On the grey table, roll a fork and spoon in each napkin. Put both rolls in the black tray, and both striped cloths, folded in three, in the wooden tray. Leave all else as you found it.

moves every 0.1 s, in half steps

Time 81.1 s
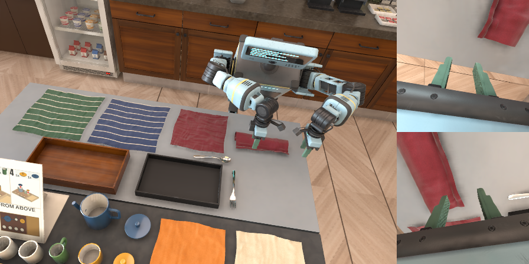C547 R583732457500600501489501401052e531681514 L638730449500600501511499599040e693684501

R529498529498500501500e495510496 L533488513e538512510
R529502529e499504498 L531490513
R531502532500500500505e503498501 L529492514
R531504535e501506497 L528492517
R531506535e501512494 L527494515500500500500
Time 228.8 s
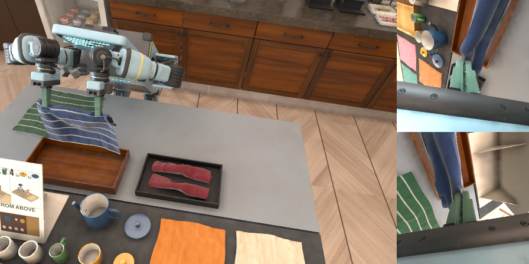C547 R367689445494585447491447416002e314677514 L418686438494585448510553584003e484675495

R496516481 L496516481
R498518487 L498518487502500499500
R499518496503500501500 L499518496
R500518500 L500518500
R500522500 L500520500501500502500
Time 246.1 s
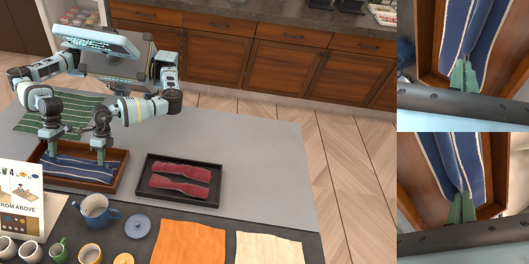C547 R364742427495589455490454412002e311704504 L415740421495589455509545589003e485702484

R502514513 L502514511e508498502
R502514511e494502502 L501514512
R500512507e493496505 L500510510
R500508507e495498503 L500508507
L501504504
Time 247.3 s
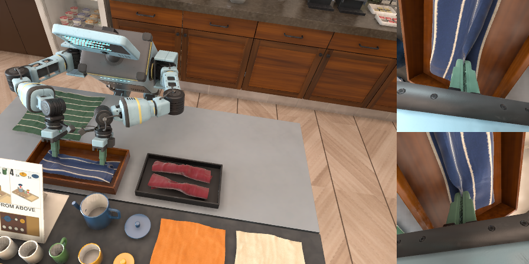C547 R365746430495589455490454412003e309704505 L416744424495589455509545589003e487702484

R500500500500500500506 L500500500500500500506
R500500500500500500503 L500500500500500500506
hold
R500500500500500500505 L500498500499500498505
hold
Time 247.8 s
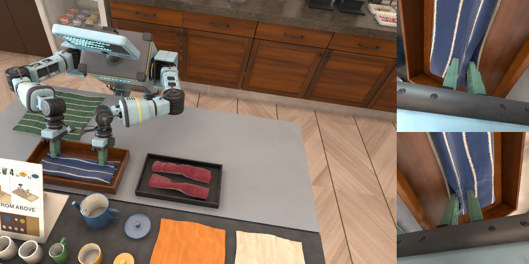C547 R365746430495589455490454412017e309704505 L416744424495589455510545589017e487702484

R499498498500500500506 L499500498500502500506
hold
R500500500502500499500 L502500499
R498502504506500498500 L505500504504500499500
R497502509509500499500 L507500507509500499500
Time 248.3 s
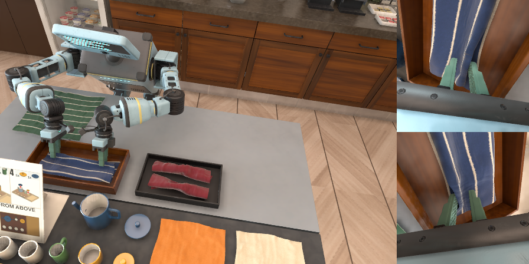C547 R364746431496590457489457410023e309704505 L416744424495590457511543590023e487702484

R495502513512500499500 L511502512513500498500
R492502517514500500500 L515502514515500497500
R492500517516500499500 L517502515516500499500
R492500517516500499497 L517502515516498499497
R492502517518500498500 L518500512516498499500
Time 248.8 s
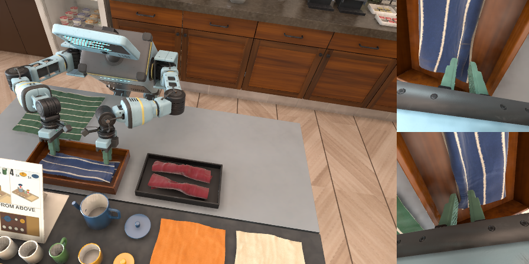C547 R362746435497595470489470405020e309704505 L420744428497595470511530595020e487703484

R493500515518500498500 L515500511516500499500
R495496513515500497500 L511496509515500497500
R498490508512500499500 L506490508513500498500
R498476504510500500500 L501476504509500499500
R499464503509500499504 L499464503507500500504
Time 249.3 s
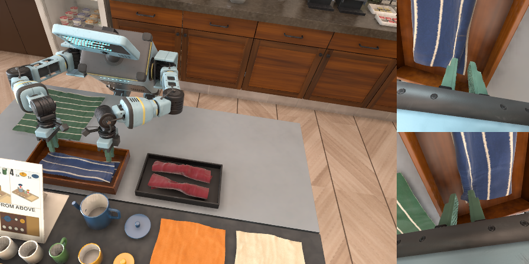C547 R361742438498598483489483402020e311703504 L422741430498598482511518598020e486702484

R499458503506500498500 L499456503507500500500
R501458504507500500505 L501458504508500497509
R501464509507500500500 L500466507508500497500
R503472515507500500506 L499472513507500500505
R503476522507500500500e501494502 L499476523507500500500e502482506
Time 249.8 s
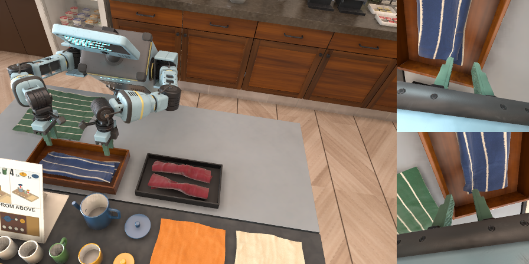C547 R362733440499599489489489401035e315698504 L422731433499599489511511599035e482697485

R506478530507500500504e495488506 L499478530506500498504
R505484533506500498500e491486508 L499480534506500498500e504490502
R506488530506500498500 L498486533507500500500e511496505
R504492524 L500492524
R504492517503500501500 L500492517
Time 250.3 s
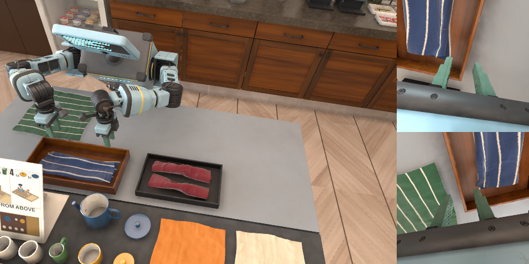C547 R363729448500600494489494401039e313695505 L422727441499600494511506599039e484694486

hold
R501500502
hold
hold
hold
B499497500
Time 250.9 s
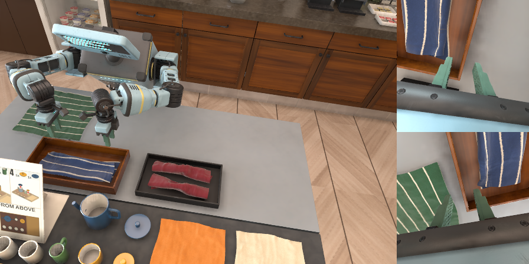C547 R363729449499600495489495401039e313695505 L422727441499600494511506599039e484694486

B498493500
L498500501502500499500 B496488500
B495483499
L498500501 B493478499
B492474499
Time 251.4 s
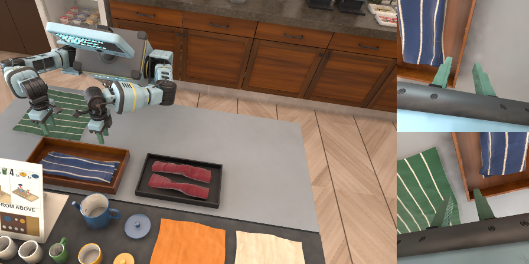C547 R355729452499600495489495401039e305695509 L413727445500600495512505599039e476694489

B491471499
B491469499
B490467500
B489464500
B489464499
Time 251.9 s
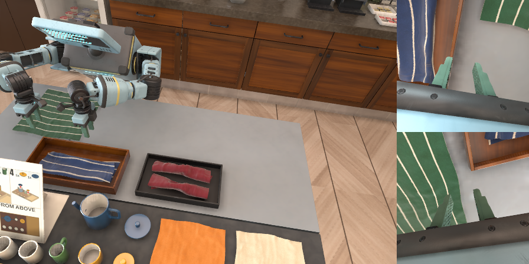C547 R337729460499600495488495401039e288695516 L395727453500600495512505599039e459694496

B489464498
B489465499
B490466499
B490468499
B491471499
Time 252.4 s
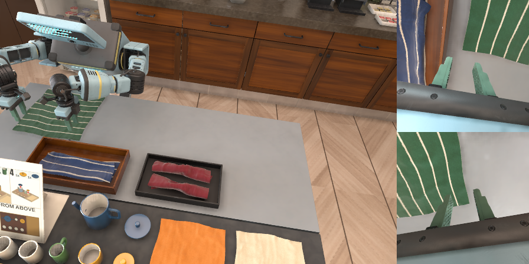C547 R318729468499600495488495401039e269695525 L376727461500600495512505599039e440694504

B492474500
B493478500
B495483499
B496487499
B498492500
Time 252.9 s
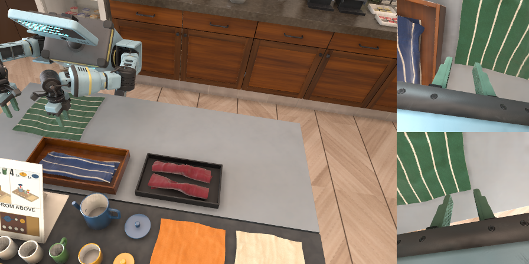C547 R308729473499600495488495401039e258695530 L366727465500600495513505599039e429694509

hold
hold
hold
hold
hold
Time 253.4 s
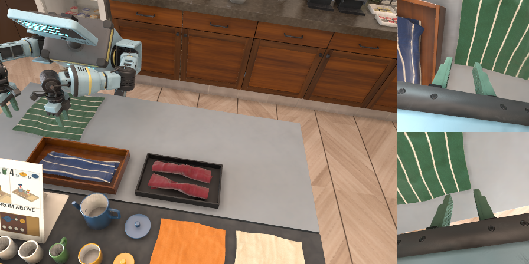C547 R308729473499600495488495401039e258695530 L366727465500600495512505599039e428694509

R502502506500500500503 L502502506500500500503
R504504517500500500504 L504504517500500500504
R506508530 L506508530
R505510540502500499500 L505510540503500501503
R508514548 L508514548
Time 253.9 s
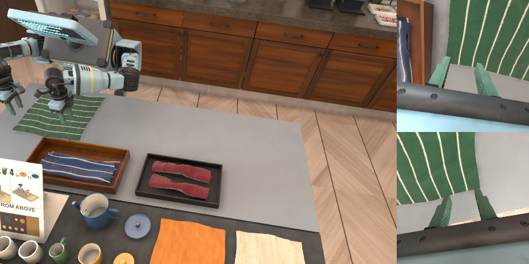C547 R309730480500600495488495401043e254696532 L367728472499600496513504599046e432695509

R509516552503498501505 L509516552503498501500
R511516555 L510516554
R511516555503500501503 L508516555503500501505e526502506
R510516554 L507516553504500499500e524500507
R510518554503500498500 L509516552e524502507
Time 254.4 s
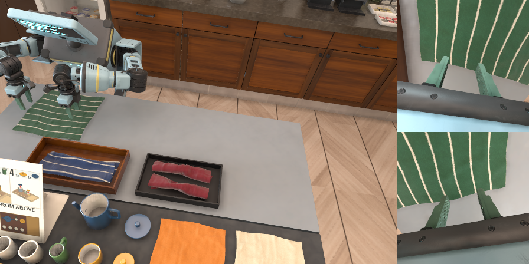C547 R312735495499600497488497401051e248698535 L370733487500600497512503599051e441696511

R510520554 L509518552
R509518552503498501500 L509518552503500501500
R510518554 L509518552
R512520553 L509520552
R509520552502500499500e488502508 L507520553502500499500
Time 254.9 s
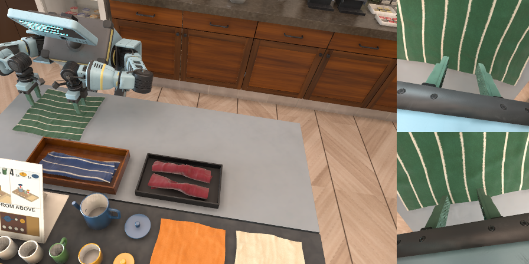C547 R315740510500600498489498401051e244700536 L372739502500600498512502599051e447699513

R509520552e490502507 L508520550
R508520548503502501500e493502505 L507518546503500501500e515502504
R508518540 L507516539e512496507
R506512530 L506512530502500499500e507502503
R504508519 L502510521e502506499
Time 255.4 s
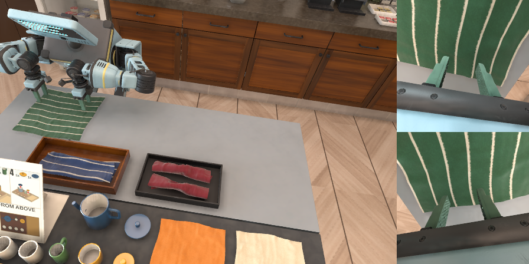C547 R317745521500600499488499401051e242701538 L374743512500600500511500599051e451700514

R501504509 Le502504499
L501500502
R500500500
L500500500
hold
R500502500 L500502500
R500504500 L500506500
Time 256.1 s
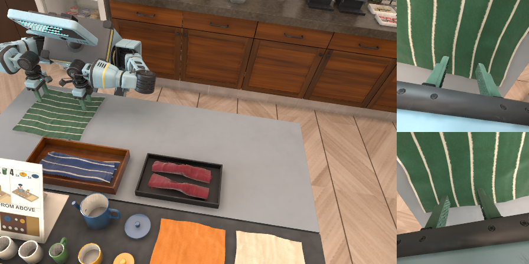C547 R317745522500600500488500401051e242701538 L374743513500600500511500599051e451700514

R502510499 L500510500
R502514499502498499500 L502512499
R500514500 L501514497
R499516498 L499516498
R502516499 L500516500501498502500
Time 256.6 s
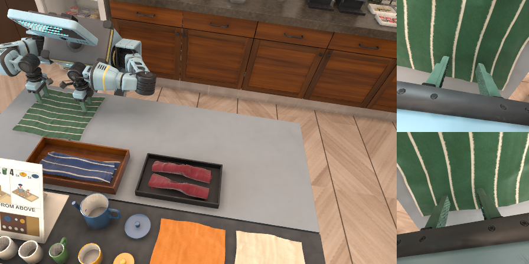C547 R317749522500600500489500401051e242703537 L374747512500600500511500599051e451702513

R502514499 L502514499
R500510500 L502510499
R498506501 L500506500
L500504500
hold
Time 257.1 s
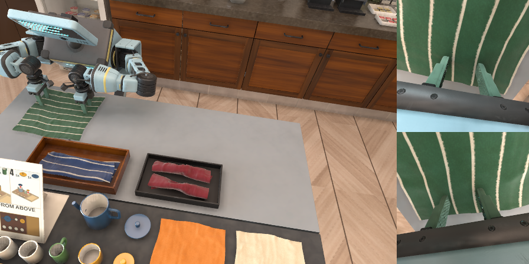C547 R317751522500600500489500401051e241705537 L374750512499600500511500599051e452704513

hold
hold
R500502500
R502504499 L501504502501502497500
R502506499500502500500 L501506502
R499506498 L500506500
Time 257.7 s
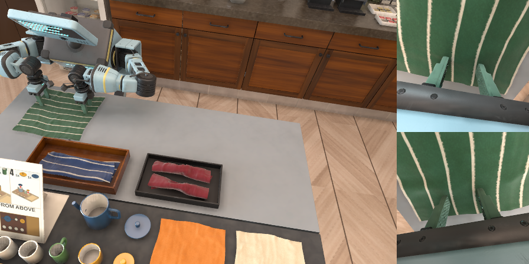C547 R317752521500600500489500401051e242705537 L374750512501600500511500599051e451704513

R499508498 L500508500
hold
R500506500498500501496 L500506500502500499496
hold
L500508500
hold
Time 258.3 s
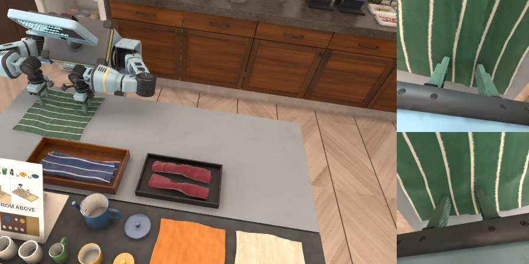C547 R317752522500600500489500401047e242705537 L374750512501600499511500599047e451704513

R499506498500500500495 L501506502503500501496
hold
hold
R499504498 L500508500
R499506498499500498496 L500508500502500499495
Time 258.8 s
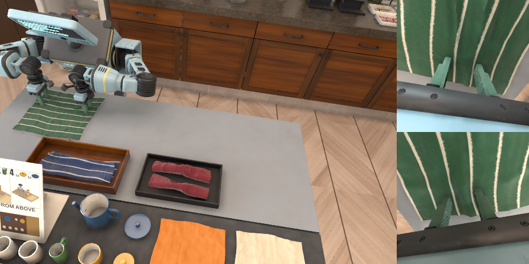C547 R317752522500600500489500401039e242705537 L374750512500600500511500599039e451704513

hold
L501506502
hold
R499506498498500501495 L501508502502500499495
hold
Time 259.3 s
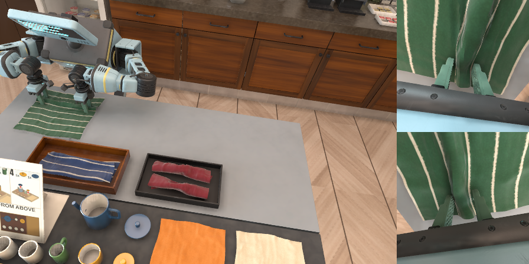C547 R317752522501600500488500401034e241705537 L374750512500600499511501599034e451704513

hold
L500506500
R499504498500500500496 L500506500502500499496
hold
R499506498 L501508502
hold
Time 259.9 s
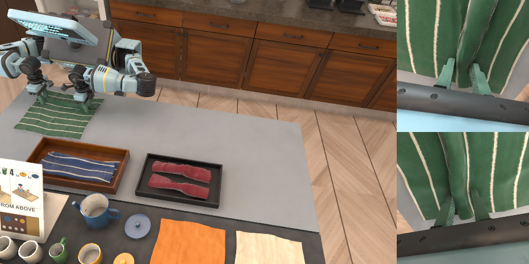C547 R317752522501600500488500401030e241705537 L374750512500600499511501599030e451704513

R499506498498500501495 L500508500503500501495
hold
hold
L501506502
R501506497500500500495 L501506502502500499496
L500508500
